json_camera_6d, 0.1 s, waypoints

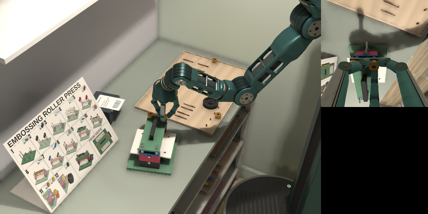R 16 33 1764, -1 77 64, 77 42 -48, 20, tips 0 -20 152, 15 8 152, -15 9 152. Base. Camera 1303, 1 -76 -65
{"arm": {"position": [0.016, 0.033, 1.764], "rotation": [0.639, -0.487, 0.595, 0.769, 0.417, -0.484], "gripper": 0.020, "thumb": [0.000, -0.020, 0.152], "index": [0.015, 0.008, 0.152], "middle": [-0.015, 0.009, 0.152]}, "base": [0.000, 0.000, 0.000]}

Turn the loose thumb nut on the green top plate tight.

{"arm": {"position": [0.014, 0.033, 1.763], "rotation": [0.775, -0.401, 0.488, 0.632, 0.507, -0.586], "gripper": 0.005, "thumb": [0.000, -0.014, 0.150], "index": [0.007, 0.004, 0.148], "middle": [-0.007, 0.004, 0.148]}, "base": [0.000, 0.000, 0.000]}
